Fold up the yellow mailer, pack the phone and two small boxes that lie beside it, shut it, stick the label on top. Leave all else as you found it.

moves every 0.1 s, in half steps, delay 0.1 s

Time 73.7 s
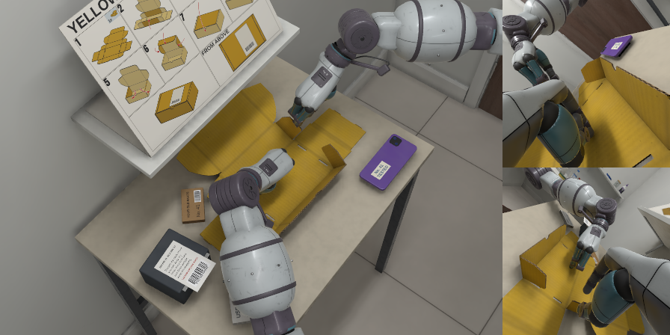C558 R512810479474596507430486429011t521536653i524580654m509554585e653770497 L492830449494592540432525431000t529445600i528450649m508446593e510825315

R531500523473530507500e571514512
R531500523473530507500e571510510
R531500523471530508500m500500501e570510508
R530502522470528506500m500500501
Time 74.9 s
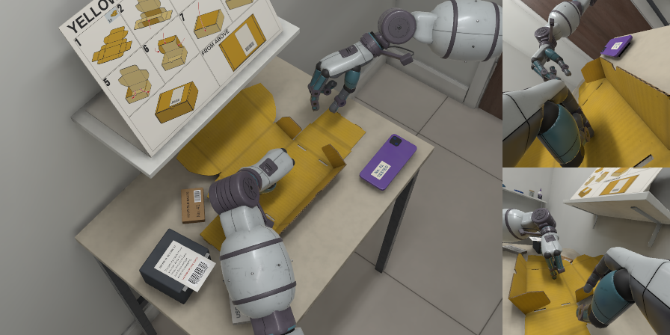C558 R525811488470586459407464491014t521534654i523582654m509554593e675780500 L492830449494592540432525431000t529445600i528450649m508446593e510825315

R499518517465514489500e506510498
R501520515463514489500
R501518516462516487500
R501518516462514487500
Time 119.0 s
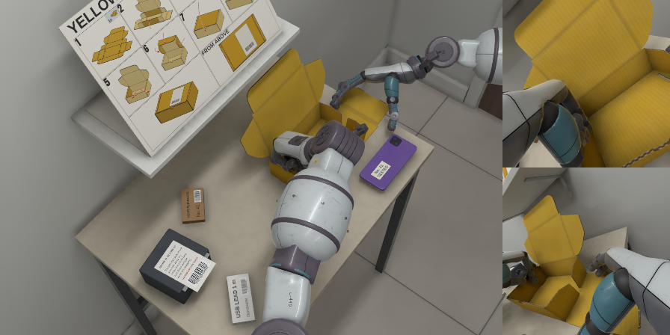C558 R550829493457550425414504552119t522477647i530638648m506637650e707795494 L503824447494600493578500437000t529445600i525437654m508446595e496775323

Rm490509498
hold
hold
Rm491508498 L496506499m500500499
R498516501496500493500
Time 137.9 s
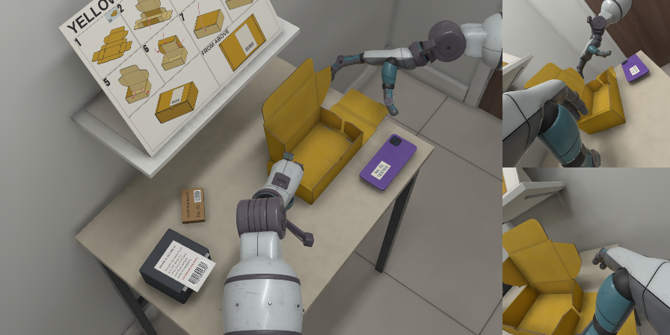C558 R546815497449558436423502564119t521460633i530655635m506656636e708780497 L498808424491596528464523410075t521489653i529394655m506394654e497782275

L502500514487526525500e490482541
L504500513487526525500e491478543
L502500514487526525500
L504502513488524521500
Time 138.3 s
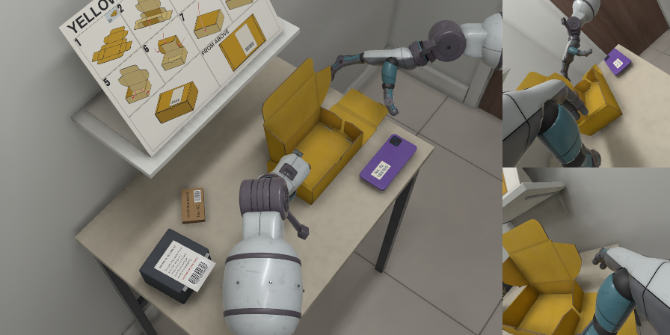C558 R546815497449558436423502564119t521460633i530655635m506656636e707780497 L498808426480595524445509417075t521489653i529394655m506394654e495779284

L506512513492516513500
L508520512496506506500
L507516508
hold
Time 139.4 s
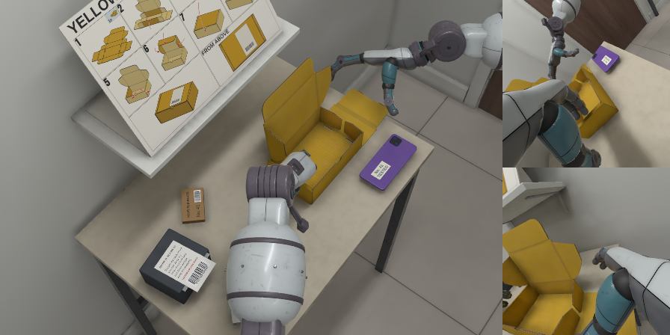C558 R546815497449558436423502564119t521460633i530655635m506656636e707780497 L499811429474594521437500422075t521489653i529394655m506394654e494779290

R503496497
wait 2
L500500500
Rt511507505i500503499m500501500
Rt548536512i502507496m500507501
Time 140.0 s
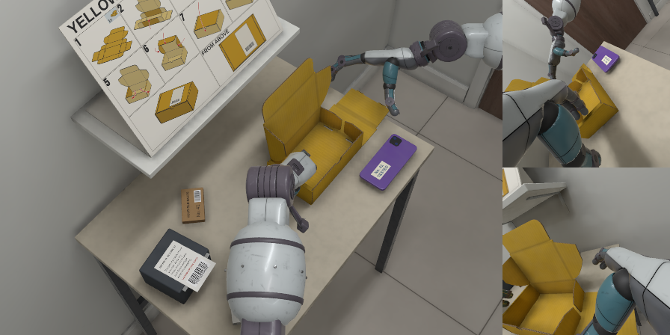C558 R546814496449558436423502564119t521460633i530655635m506656636e708780497 L499811429474594521437500422075t521489653i529394655m506394654e494779290

Rt576576502i505517490m500521498
Rt572610476i506518487m500524495
Rt526622453i505513489m501524490
Rt481599452i503506493
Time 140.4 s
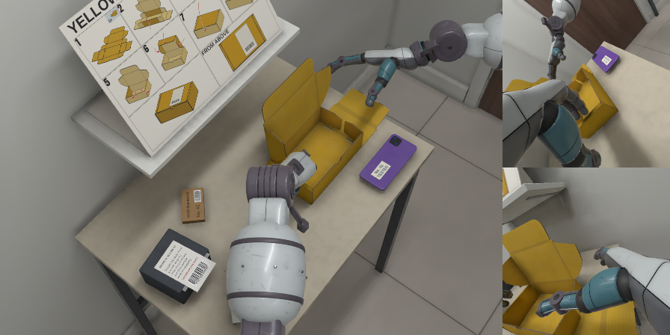C558 R546814496449558436423502564119t598527638i535671626m506676634e708780497 L499811429474594521437500422075t521489653i529394655m506394654e494779290

Rt473555472
Rt482517494i498496505m500498503
Rt489493510i490464529m499467523
Rt483473518i487424539m499403522
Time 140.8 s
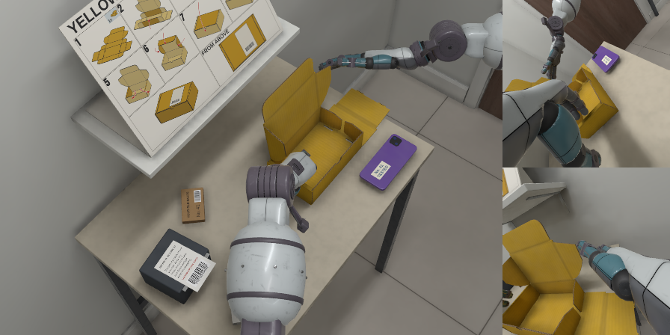C558 R546814496449557436423502564040t585622592i537676620m507689627e708780497 L499811429474594521437500422075t521489653i529394655m506394654e494779290

Rt469457514i492396526m501375477
Rt453449499i498420508m503406446
Rt451450495i502453496m502459449
Rt453450495i501484497
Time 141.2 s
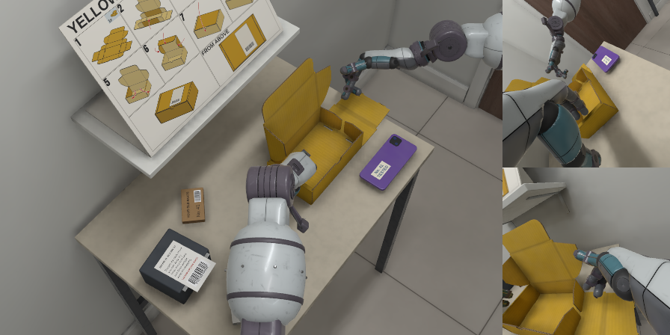C558 R546814496449558436423502564000t579606606i525579658m507562618e708780497 L499811429474594521437500422075t521489653i529394655m506394654e494779290

Rt458453491i500490498m501498492
Rt461453488i499492498m501500495
Rt461453492i499498499m500500498
Rt460450514i497519502m499503517
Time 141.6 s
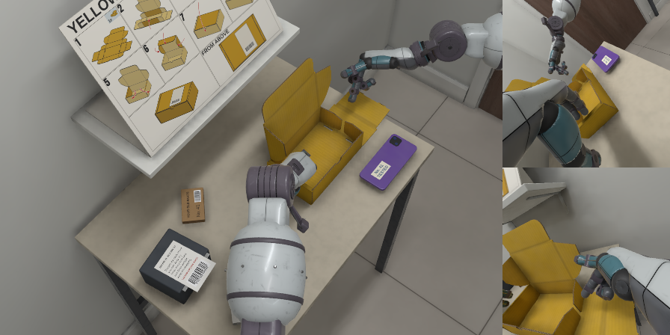C558 R546814496449558436423502564000t573603613i524570656m509555594e708780497 L499811429474594521437500422075t521489653i529394655m506394654e494779290

Rt460430532i496539500m498520543
Rt455409542i499550497m497559556
Rt448382546i504541495m498570542
Rt448376550i504525495m499556517
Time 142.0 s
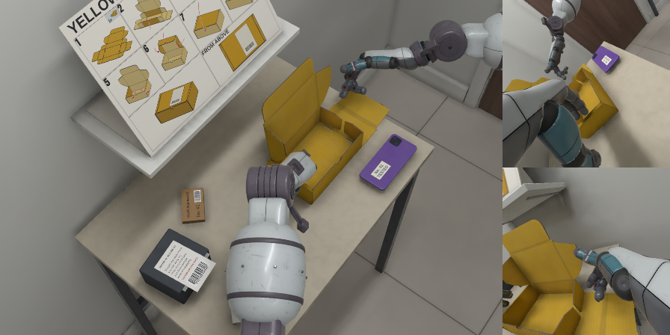C558 R546814496449558436423502564000t583609600i521606658m506573637e708780497 L499811429474594521437500422075t521489653i529394655m506394654e494779290

Rt443370548m501523502
Rt445374546i499505498m500509499
Rt450374546i499503499
Rt447373545
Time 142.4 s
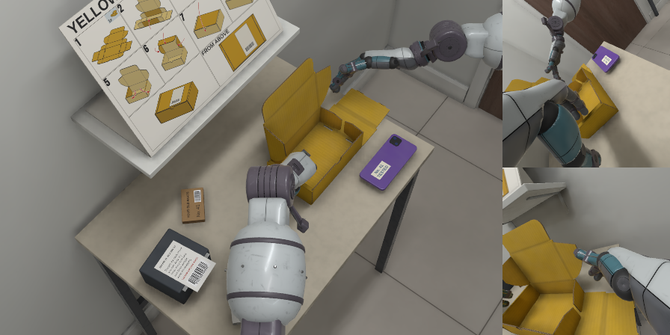C558 R546814496449558436423502564001t581608604i525630653m506627655e708780497 L499811429474594521437500422075t521489653i529394655m506394654e494779290

Rt451376546m500501500
Rt450375545
Rt447372544i500502499
Rt446373544
Rt446372544
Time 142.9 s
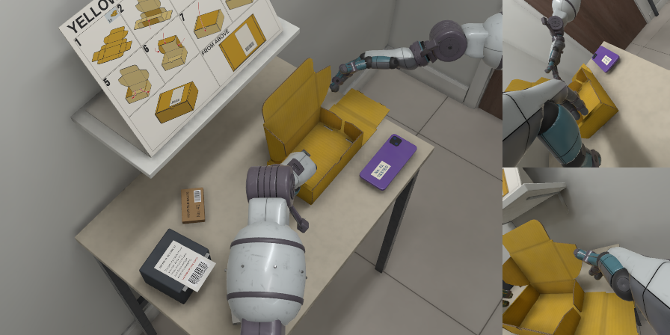C558 R546814496449558436423502564003t581608604i524631653m505631655e708780497 L499811429474594521437500422075t521489653i529394655m506394654e494779290

Rt445369543
Rt450373544i501501500
Rt449374545
Rt446374544i501501500
Rt449375545
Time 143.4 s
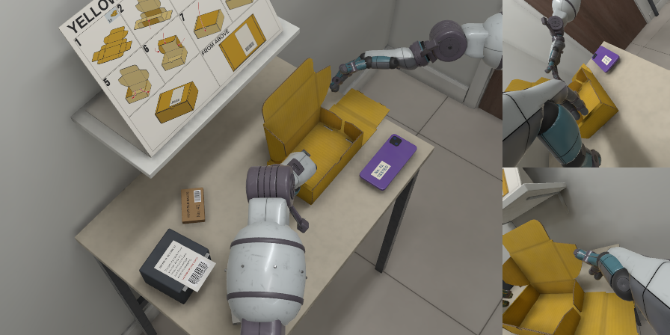C558 R546814496449558436423502564004t581608604i525632652m505631655e708780497 L499811429474594521437500422075t521489653i529394655m506394654e494779290

Rt446372544i501501500
Rt445372544
Rt445372544i501501500
Rt444368542
Rt449373544i501502500
Rt448374544i501501500
Rt446374544i501501500
Rt444373544i501501500
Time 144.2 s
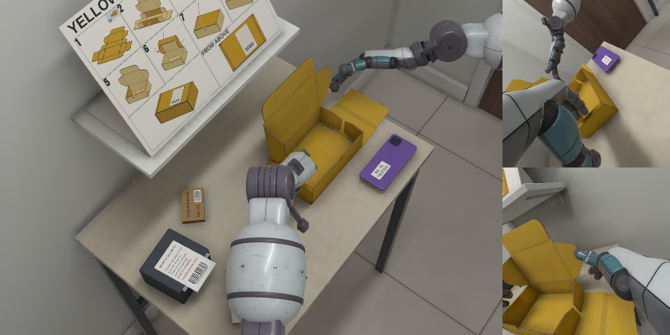C558 R546814496449558436423502564004t580607605i528632652m505631655e708780497 L499811429474594521437500422075t521489653i529394655m506394654e494779290

Rt448375545
Rt445376544
Rt445373543
Rt448372543
Rt445371542
Rt444372543i501501500
Rt446373543
Rt450376544
Rt449375543
Rt445371542
Rt449375544
Rt447375544
Rt445373543
Rt448372543
Rt443369542
Rt445371542
Rt444372542
Rt449375542
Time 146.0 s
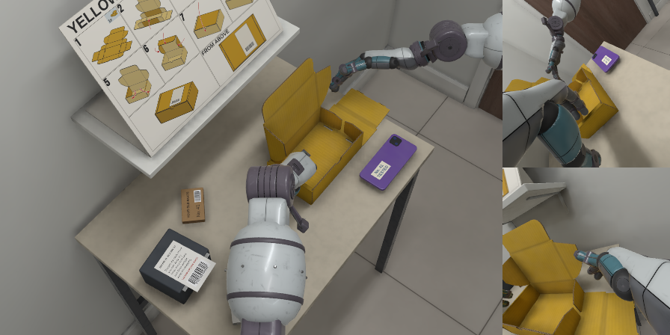C558 R546814496449558436423502564004t579607606i529632653m505631655e708780497 L499811429474594521437500422075t521489653i529394655m506394654e494779290

Rt445370540
Rt444370540
Rt449374543
Rt446376542
Rt449372540
Rt445371541
Rt450375542
Rt448372542
Rt445371541
Rt449374543
Rt448372542
Rt445371541
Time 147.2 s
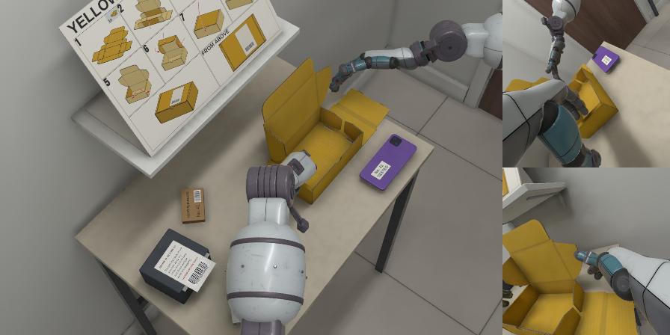C558 R546814496449558436423502564003t579607605i529632653m505631655e708780497 L499811429474594521437500422075t521489653i529394655m506394654e494779290

Rt449374544
Rt447372542i501502499
Rt445371541
Rt449374543
Rt447372542
Rt445371541
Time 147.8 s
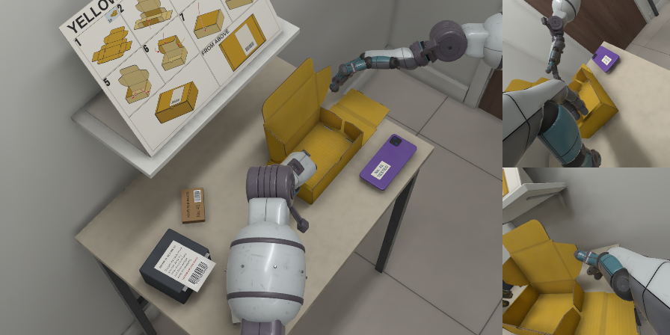C558 R546814496449558436423502564002t579607605i530629654m505631655e708780497 L499811429474594521437500422075t521489653i529394655m506394654e494779290

Rt449374544
Rt447372542
Rt445371541
Rt449374544
Rt447372542
Rt445371541
Rt449374544
Rt447372542
Rt445371541
Rt449374544
Rt447372542
Rt445371541
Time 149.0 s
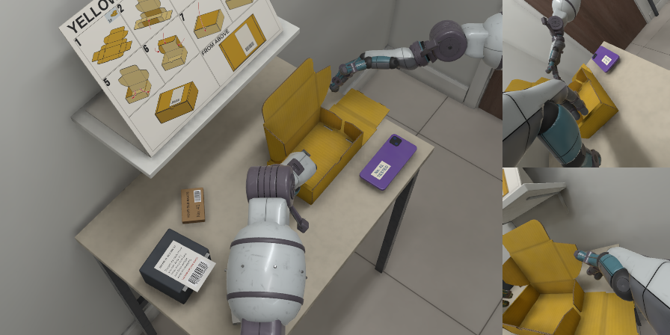C558 R546814496449558436423502564002t579607605i530629654m505631655e708780497 L499811429474594521437500422075t521489653i529394655m506394654e494779290

Rt449374544
Rt447372542
Rt445371541
Rt449374544
Rt447372542
Rt447374542i500506497
Rt480397545i501511496m500507499
Rt496437538i504532482m500524495
Rt515462519i506542472m501546482
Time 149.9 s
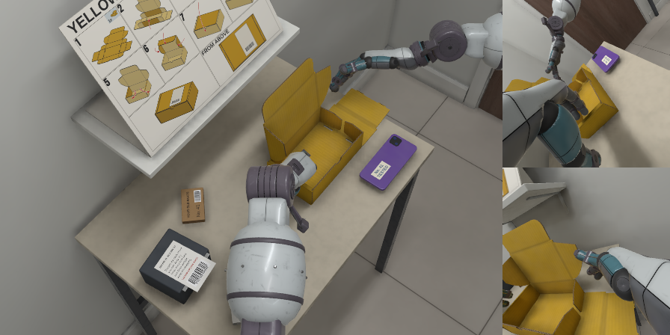C558 R546814496449558436423502564003t580608604i530631653m505632654e708780497 L499811429474594521437500422075t521489653i529394655m506394654e494779290

Rt513492497i506539470m501543480
Rt500513481m501528483
Rt487526474i502510489m500515487
Rt487516484i501504495m500509491
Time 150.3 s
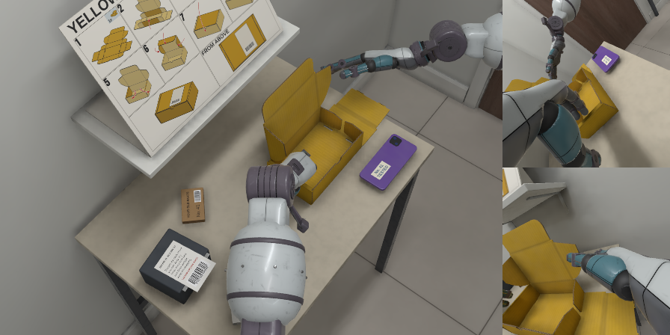C558 R546814496449558436423502564052t589605607i536674624m506681635e708780497 L499811429474594521437500422075t521489653i529394655m506394654e494779290

Rt493509495i501501498
Rt504493505
Rt512479516
Rt510483511i500503497
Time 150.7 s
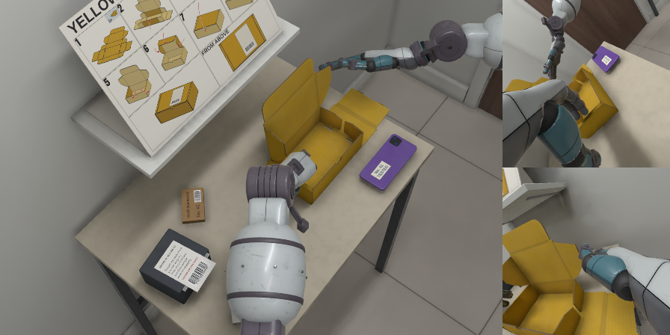C558 R546814496449558436423502564041t576620593i537674624m506689626e708780497 L499811429474594521437500422075t521489653i529394655m506394654e494779290

Rt520481505
Rt527479499
Rt526479498
Rt523477498
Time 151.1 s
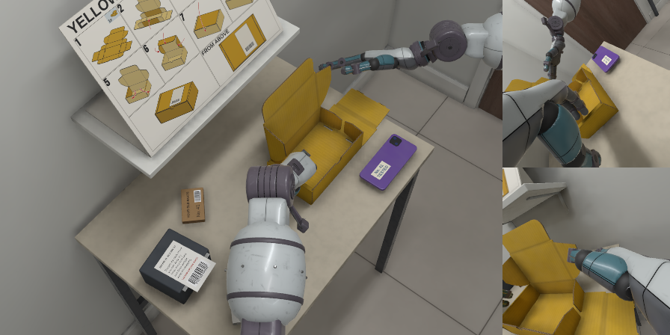C558 R546814496449558436423502564066t598596604i537676622m506689626e708780497 L499811429474594521437500422075t521489653i529394655m506394654e494779290

Rt514474503
Rt509472508
Rt505473509
Rt503474507
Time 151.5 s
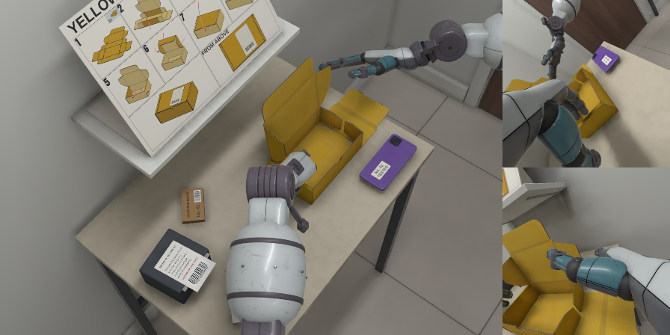C558 R546814496449558436423502564097t621565606i537676622m506689626e708780497 L499811429474594521437500422075t521489653i529394655m506394654e494779290

Rt501477505
Rt500480503
Rt500487501i501502497
Rt492493507i497493507m500495505
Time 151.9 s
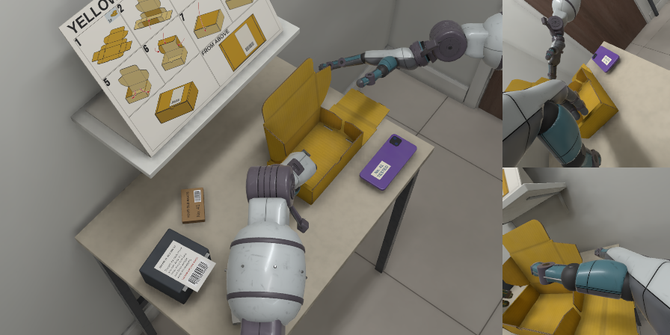C558 R546814496449558436423502564119t623536614i537676622m506689626e708780497 L499811429474594521437500422075t521489653i529394655m506394654e494779290

Rt462508516i490461528m499462525
Rt427523506i488421535m499398519
Rt422526482i492409522m502376472
Rt446516469i498430504m503408445
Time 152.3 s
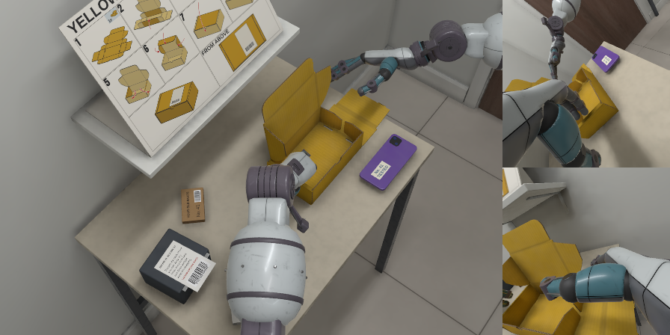C558 R546814496449558436423502564081t584539632i528636651m505646652e708780497 L499811429474594521437500422075t521489653i529394655m506394654e494779290

Rt479504478i500463497
Rt495498490
Rt497499496i500493498m500499492
R501500502t498500498i501496499
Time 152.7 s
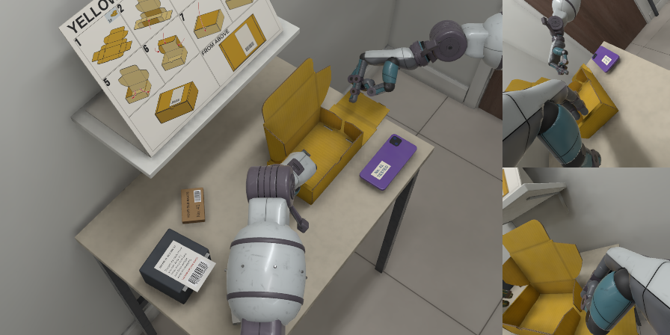C558 R546814496449558436423502564000t532555603i525567656m508554598e708780497 L499811429474594521437500422075t521489653i529394655m506394654e494779290

R519508525t498500498i501495499 L508502506
R543520555500498500500 L516506516
R561530577 L520512523
R562530581498498501500 L516516524
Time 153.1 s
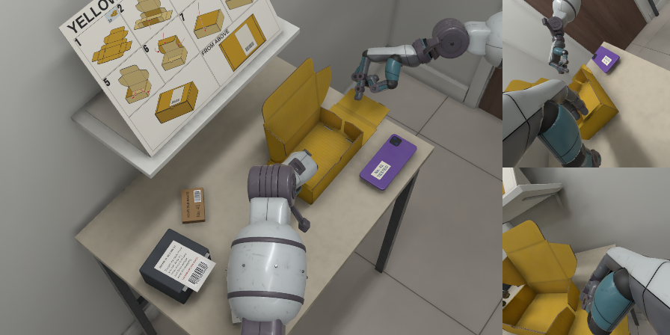C558 R550816501449558436423502563000t530555600i526560654m508554593e711781496 L500811430474594521437500422075t521489653i529394655m506394654e494779291

R551538565496498501500 L509522520500498500500
R537546547495498504500e515520493 L501526516
R525554530493500504500 L500530513e500506513
R519556525494500506500 L499532511
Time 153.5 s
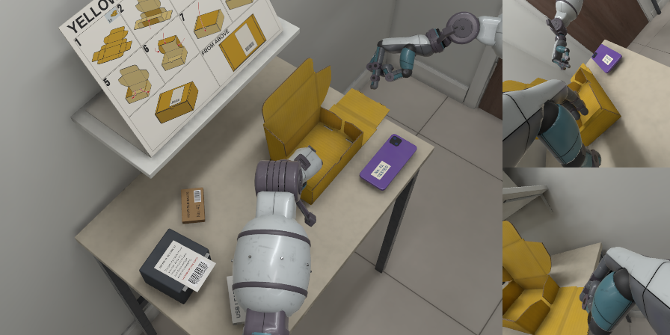C558 R561824514450556434422503562000t530555600i526559653m508554593e716785494 L503815434474594521438500422075t521489653i529394655m506394654e494781295

R513560515494500506500 L498532507
R506564504495500504500 L497534503
R497556492497502503500 L494534500
R492542488 L496534499
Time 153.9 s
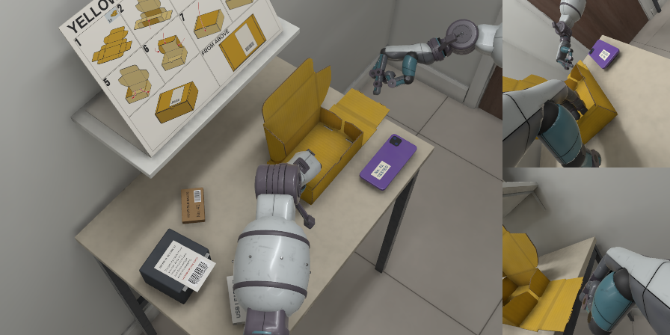C558 R564835518448551432422502562000t530555600i526559653m508554593e716792493 L502822436474594521438500422075t521489653i529394655m506394654e494784296

R487528481498500501500 L497530499
R485516480 L497520499
R482508478 L497516499
R482498478 L499512498
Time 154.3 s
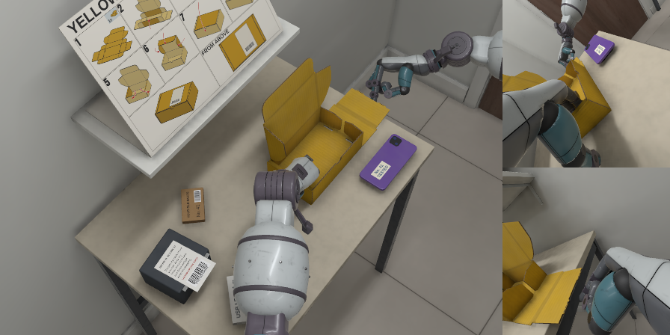C558 R561842514447550431422503562000t530555600i526559653m508554593e714796492 L502828436474594521438500422075t521489653i529394655m506394654e495786296

R486496484 L500508500
hold
R499500498
hold
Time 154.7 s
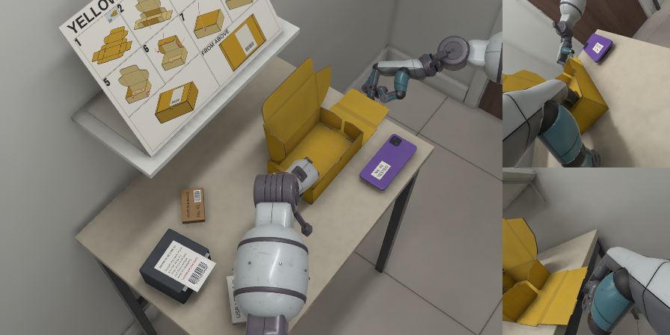C558 R559842511447550432422503562000t530555600i526559653m508554593e713796492 L501829436474594521438500422075t521489653i529394655m506394654e495787296

Li501500500
L500504500
L500508500
L500514500
L500520500
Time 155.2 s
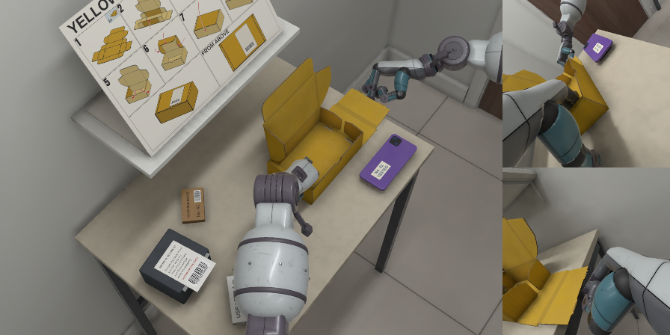C558 R559842511447550432422503562000t530555600i526559653m508554593e713796492 L502829436474594522438501422075t521489653i530395655m506394654e495788295

L499524498i501499500
L497526499
L498528501
L498528501i502499501
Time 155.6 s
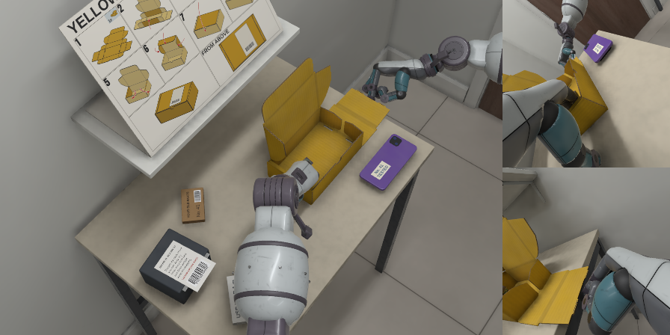C558 R559841511447550432422503562000t530555600i526559653m508554593e713796492 L502830436475594523438503422075t521489653i528395654m506394654e495789294

L498530501i503498501
L498530501
L498532501
Li504498501
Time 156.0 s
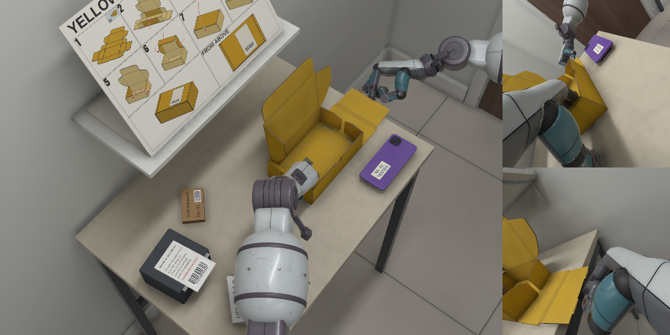C558 R559841511447550432422503562000t530555600i526559653m508554593e713796492 L502830436475594524438504422075t521489653i528395654m506394654e496789294

hold
hold
R491490505504500501500e499484504 Li505498501
R487474506510502499500e498474507
R487458504515502493500e499456511
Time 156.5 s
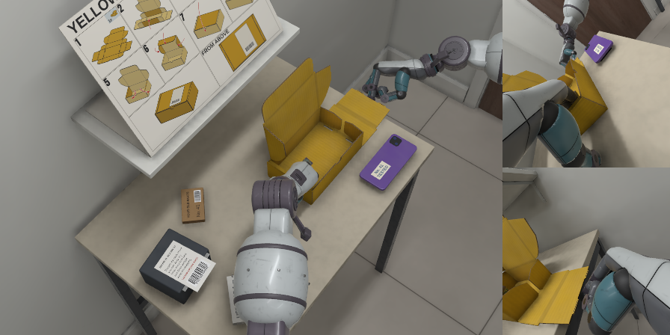C558 R559841511447551432422502563000t530555600i526559653m508554593e713795493 L502830436476594525438505422075t521489653i529395654m506394654e496789294

R491452499517500488500i500501500e502444512 Li505497501
R492444496516500486500 L501532502
R489442493515500489500i499501501
R486442490508500493500i499503501 Li505497501
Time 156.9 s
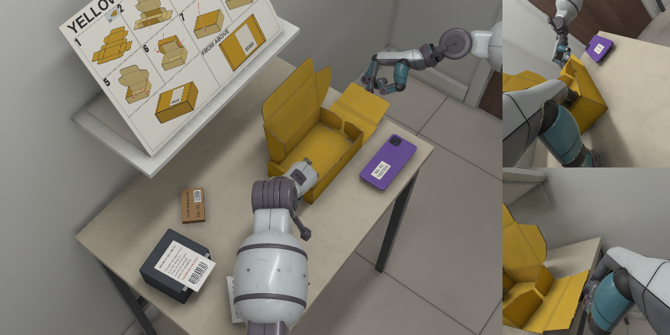C558 R557831511450561438422500563000t530555600i526560653m508554593e713785495 L502830436476594525438505422075t521489653i529395654m506394654e496789294

R485446486i499503501
R482450483
R478450478
R474452473501500497500i500501500 Li505496501
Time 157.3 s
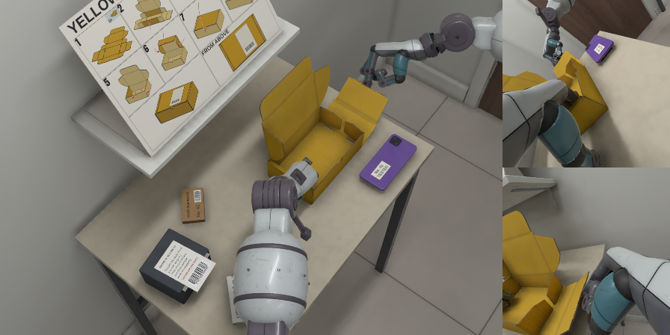C558 R555820508451564441422500563000t530555600i525563654m508554593e712780496 L502830436476594525438505422075t521489653i530395655m506394654e496789294

R472458471503500497500e485472507
R468460468505500496500
R466464467507500496500i501493498 L500534500
R462468462508500493500 L497534497
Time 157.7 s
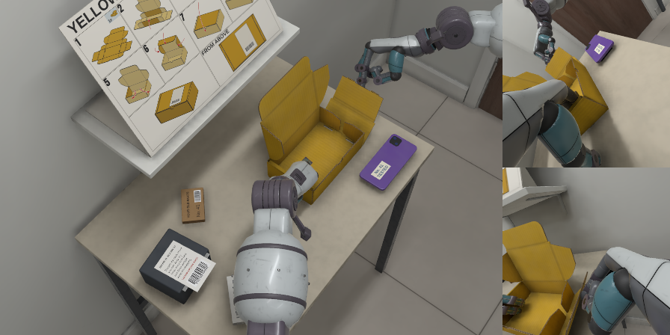C558 R550810502452566442423500563000t530555600i525564654m508554593e709775497 L501830436476594525438505422075t521489653i530395655m506394654e496790294

R461474458511500490500i501493497 L493532492i505496500
R460478454513500487500i500497499 L490532489
R459482452513500487500i500498499 L489532487
R458486455515500487500e450474508 L489530485
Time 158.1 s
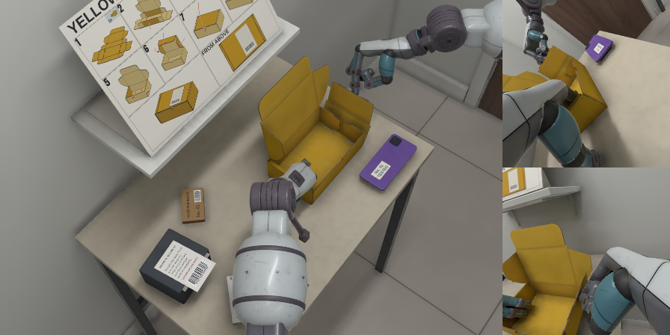C558 R543804493457573447422500563000t530555600i526556652m508554593e702771499 L500830435476594525438505422078t521489653i530390655m506394654e496790292

R460492456517500488500i501496498e447472507 L489528487i504506501
R472496471512500492500 L492528490i504510501
Li504514501
Ri500497499 Li503517501
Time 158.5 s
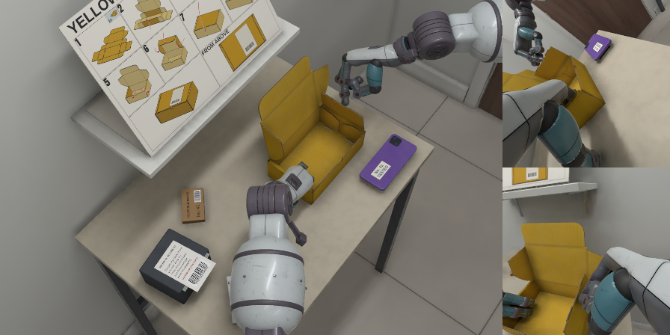C558 R536802485462581454422500563000t530555600i527553651m508554593e693766500 L499830433476594525438505421081t521489653i530382654m506393654e496789291

Ri500497499 Lt501501500i503518501
Lt501501500i503520501
Ri500497499 Li503522501
Li503523501
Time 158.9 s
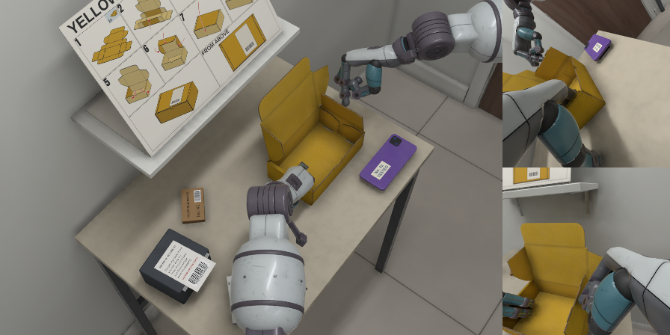C558 R536802485462581454422500563000t530554600i527552650m508554593e692766500 L499830433476594525438505422081t521490653i530384654m506394654e496790290

R494506500 Li502524500
Li502522500
Ri500498498 Li502520500
Ri500498499
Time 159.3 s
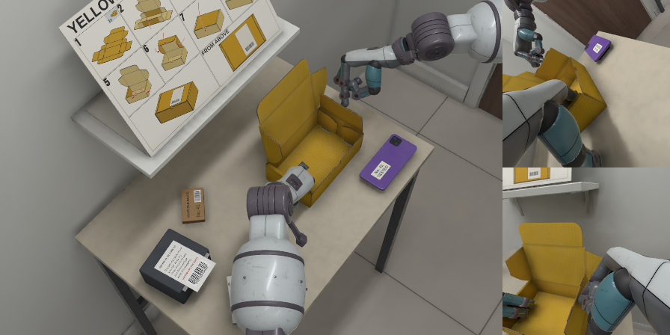C558 R536802485463581454422500563000t530554600i527552651m508554593e692767500 L499830433476594525438505422076t522490653i530395654m506394654e496790290

hold
Li502510500
Li502507500
Ri500499499 Li503505500
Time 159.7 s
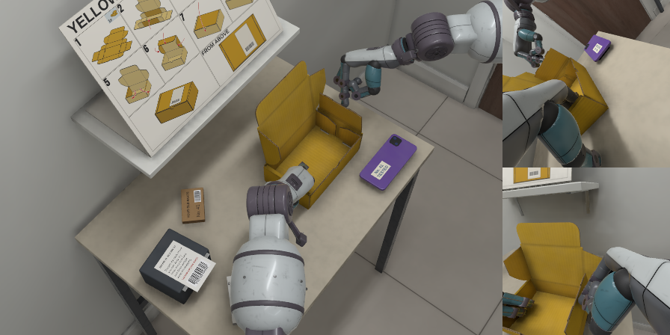C558 R536802485462581454422500563000t530554600i527552650m508554593e692767500 L499830432476594525438505422072t522490653i530402655m506394654e496789290

Li503503500
Li503502500
L494532496i503501501
L494532496i503500501
Ri500499500 L492532494i503499501
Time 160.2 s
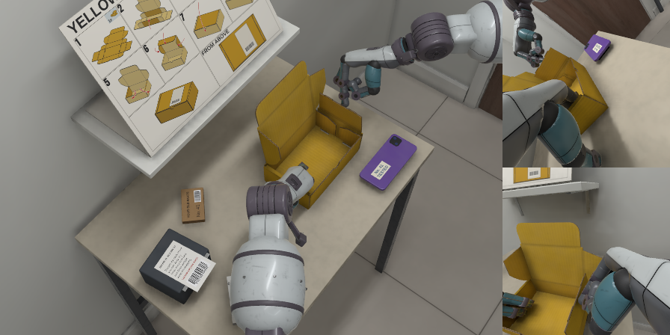C558 R536802485462581454422500563000t530554600i527551649m508554593e692767500 L499830432476594525438504422073t522490653i530401654m506394654e496789290

L491532492i503499501
L491530490i503498501
Ri500498499 L491532492
Ri500498499 L492532494i503501500
